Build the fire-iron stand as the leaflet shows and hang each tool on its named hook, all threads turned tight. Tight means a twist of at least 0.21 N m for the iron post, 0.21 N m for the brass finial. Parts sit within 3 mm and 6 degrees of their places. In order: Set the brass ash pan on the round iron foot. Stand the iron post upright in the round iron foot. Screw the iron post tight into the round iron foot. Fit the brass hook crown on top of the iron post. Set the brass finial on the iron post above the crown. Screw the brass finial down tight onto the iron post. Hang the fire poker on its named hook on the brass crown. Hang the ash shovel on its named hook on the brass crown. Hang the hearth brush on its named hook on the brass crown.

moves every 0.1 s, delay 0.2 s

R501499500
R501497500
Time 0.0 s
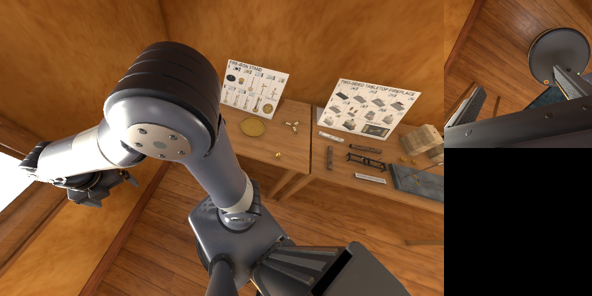C557 R413626280500600500582500557110e487527276 E466557

R501490501e500491500
R501481501e500482500
R501477500e501478500
R501479500e500480500
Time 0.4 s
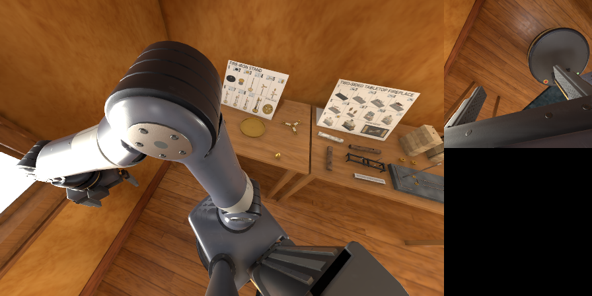C557 R413625280500600500582500557110e488528276 E466557

R501483500e499481500
R501490501e498486500
hold
hold
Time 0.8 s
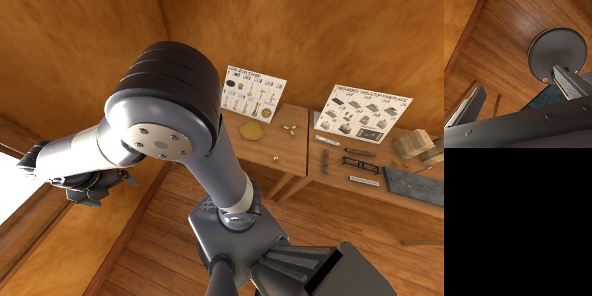C557 R413626280500600500582500557110e487528276 E466557

hold
hold
hold
B502501497
B506503489
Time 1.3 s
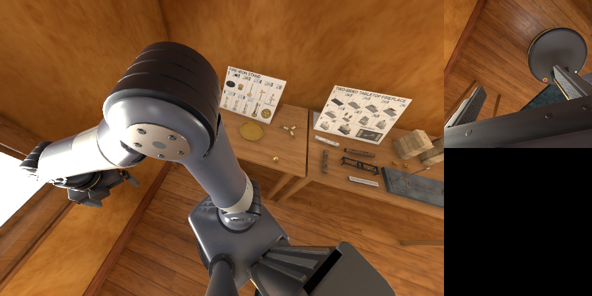C557 R413626280500600500582500557110e487527276 E466557

B512506478
B518508468
B524510459
B529512450
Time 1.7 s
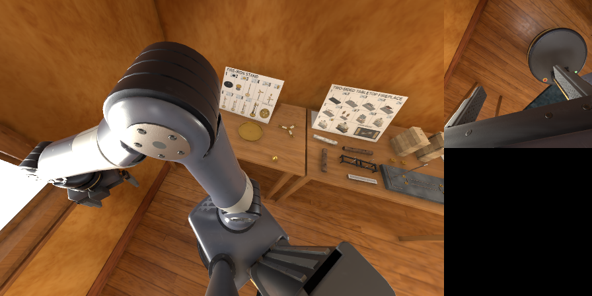C557 R413626280500600500582500557110e486527277 E466557

B532514443
B536515437
B540516431
R501499501 B543518425
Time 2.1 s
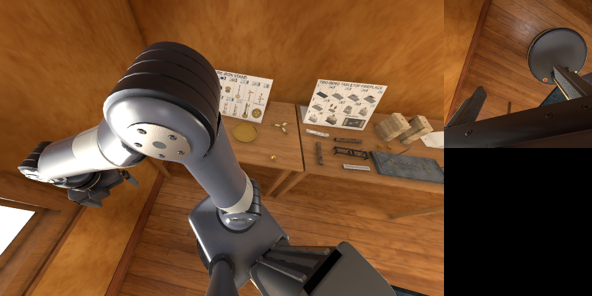C557 R413626280500600500582500557110e487527276 E466557

B544518423
B544518422
R502499501 B546518420
B545518422
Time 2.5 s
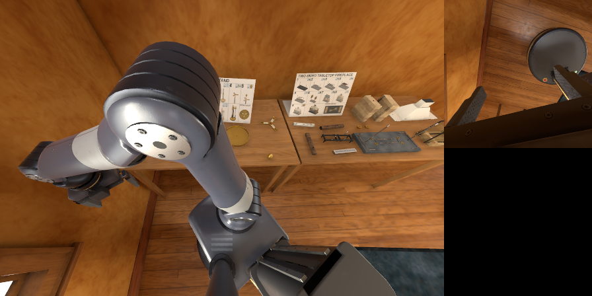C557 R413626280500600500582500557110e486527279 E466557

B542517426
B540516429
B538515435
B534514441
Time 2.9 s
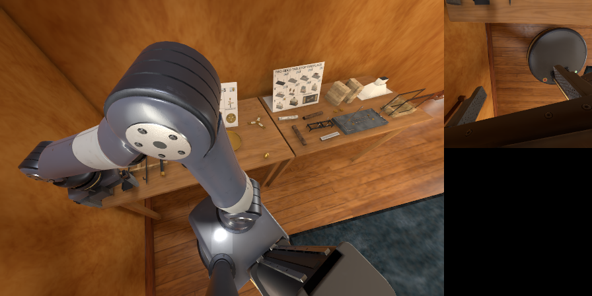C557 R413626280500600500582500557110e486527278 E466557

B530513447
B524511456
B519509465
B514506475
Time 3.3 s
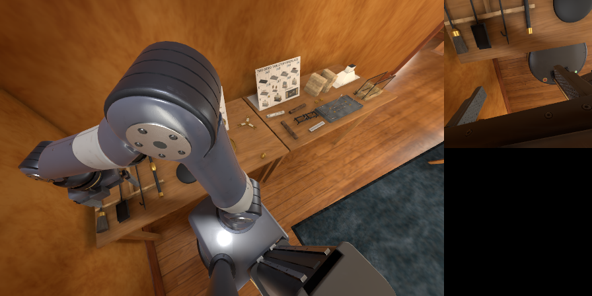C557 R413626280500600500582500557110e488527275 E466557

B509504485
hold
hold
hold
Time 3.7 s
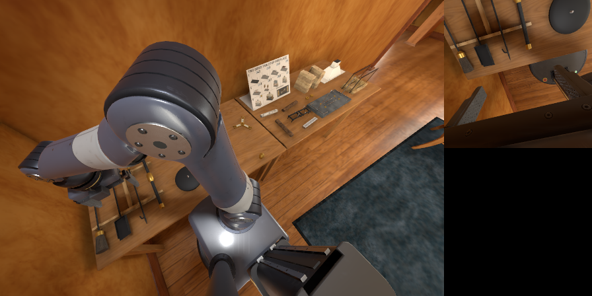C557 R413626280500600500582500557110e488527275 E466557

hold
hold
E504500
E524500
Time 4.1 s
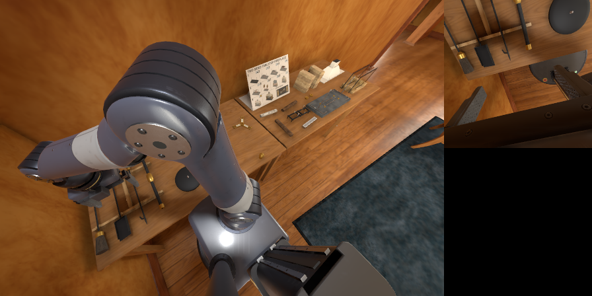C557 R413626280500600500582500557110e487527276 E466557

E555501
E586501
E604501
E604501
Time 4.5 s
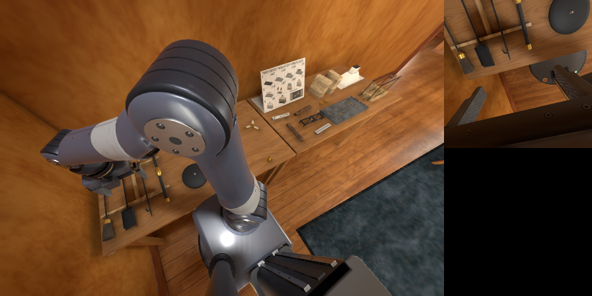C557 R429626300500600500594500535110e499527277 E480557

E584501
hold
hold
hold
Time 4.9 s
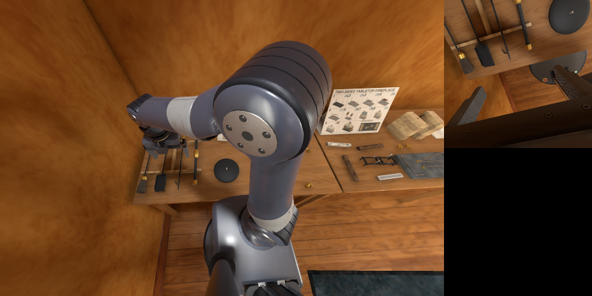C557 R457626320500600500600500502110e516527275 E499557

hold
hold
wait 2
R507503502499501499460
R515508505498501498460
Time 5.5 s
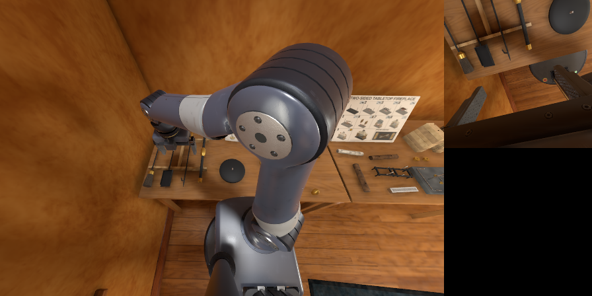C557 R458626320500600500600500501110e517527275 E500557

R526515510496502497460
R536521514495503496460
R544525517494504495460
R550528519493504495460
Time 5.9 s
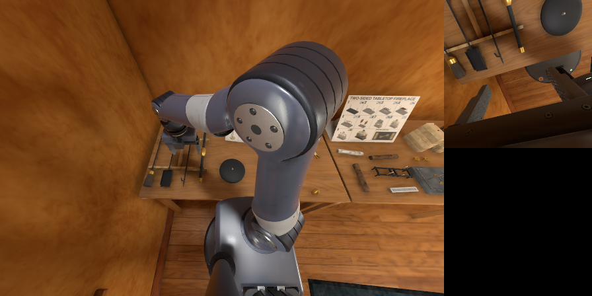C557 R468632324504600495600496498082e517528279 E500557

R552529519493503496462
R553529518493503497500
R553529518494503499500
R552529517495502500500
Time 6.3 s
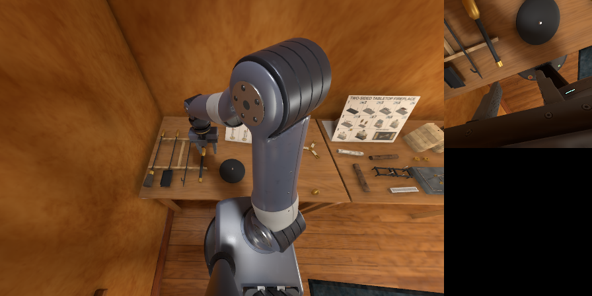C557 R493647334510598482599489493042e518531290 E500557

R553529517496502501500
R551528517498502502500
R552529517500501503500
R552530517502501504500
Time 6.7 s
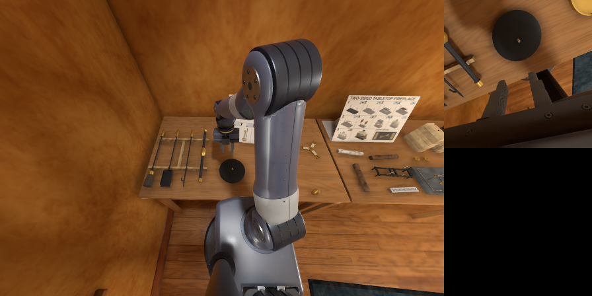C557 R515660342506597476599491490035e524536303 E500557

R551531517504501504500
R551531518506501503500
R552531518508501502500
R552530517510500501500
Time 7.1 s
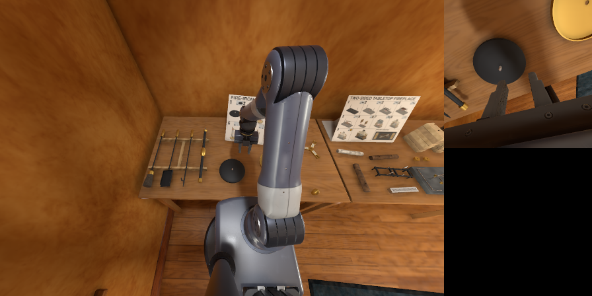C557 R535672348501598480599497488035e536543315 E500557

R547526515511500500500
R540522514511501500500
R530516510509501499500
R518509506506500499500
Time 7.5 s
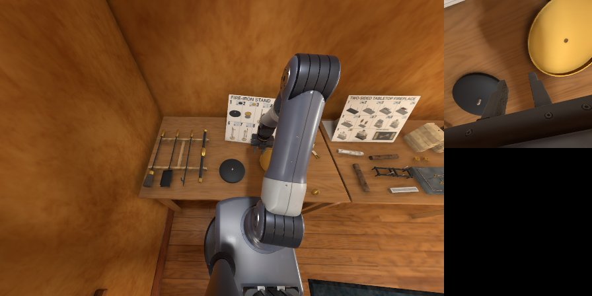C557 R555684355499600495599501487035e550550321 E500557

R508503503503500499500
hold
R500500500
hold
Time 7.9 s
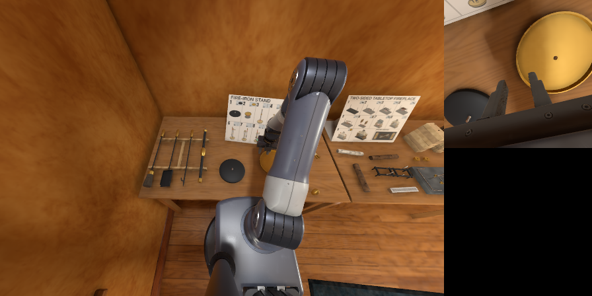C557 R560686357500600500599500487035e553551322 E500557

R500500499
R499504498
R499511497
R499520495
R498526494
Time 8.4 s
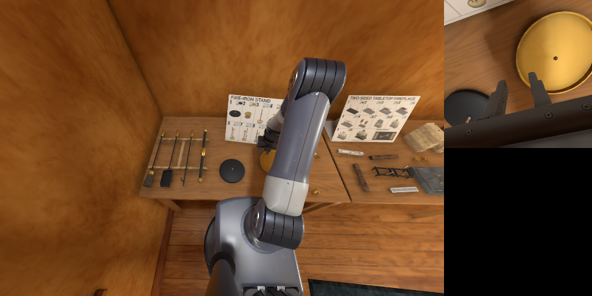C557 R560688357500600500599500487035e553553324 E500557

R498527495
R499526496
R500523497
R500519499
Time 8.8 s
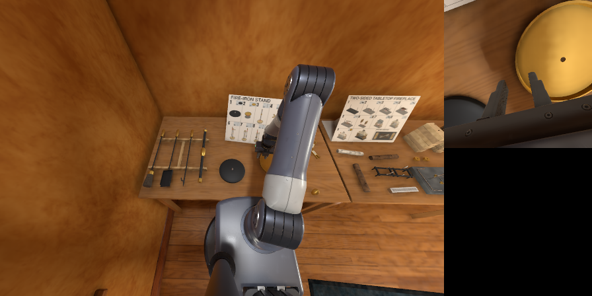C557 R559701354500600500599500487035e554562330 E500557

R500513500
R500508499
R500503499
hold
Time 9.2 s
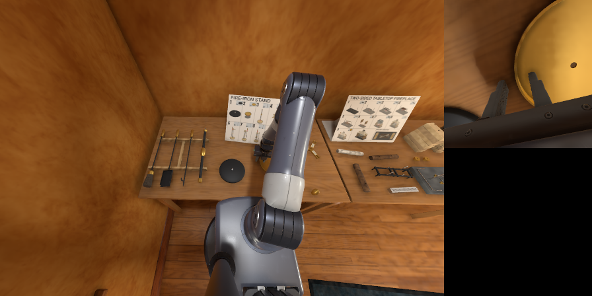C557 R559707354500600500599500487035e555567334 E500557

hold
R500500499500500500465
hold
hold
hold
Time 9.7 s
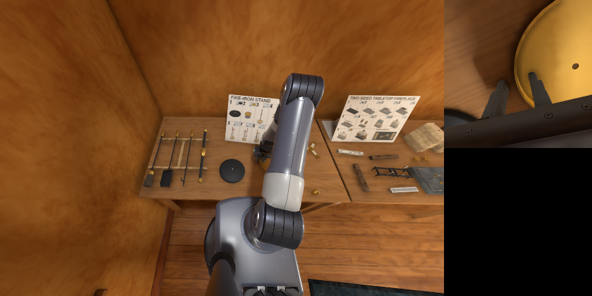C557 R559707354500600500599500487030e555567334 E500557

hold
hold
hold
hold
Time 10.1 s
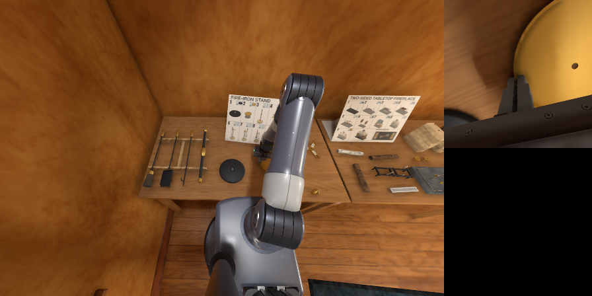C557 R559707354500600500599500487002e555567334 E500557

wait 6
R500499500
R500497500
R500494500
R501489499
R501483499
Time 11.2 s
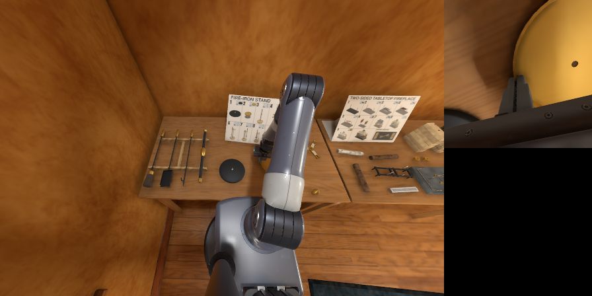C557 R559706354499600500599501487001e555566333 E500557

R498478499
R491474496
R483475492500499498500
R472481486499498498500
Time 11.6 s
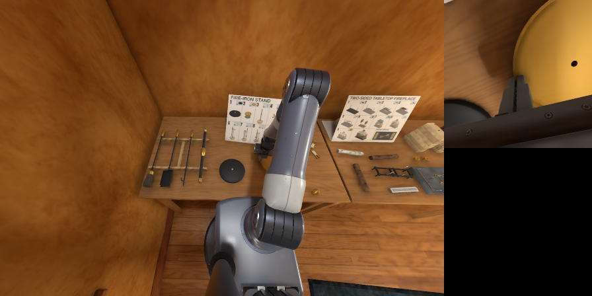C557 R556697353499600500599501487002e553559329 E500557

R462487482499497499500
R455490480500497500500
R454492479
R457494478
